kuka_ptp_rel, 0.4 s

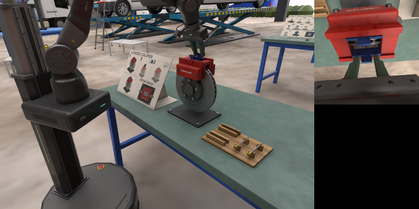R joints -40 36 78 11 47 -30, 533 362 315, 16 33 -93, -90 44 0, 33. Torso joints 491. Camera 756 -570 515, -39 81 -44, 91 42 -4

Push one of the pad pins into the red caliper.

PTP_REL {A1 -0.03, A2 -0.62, A3 -0.39, A4 -0.37, A5 1.03, A6 0.47}
GRIP(36.7)
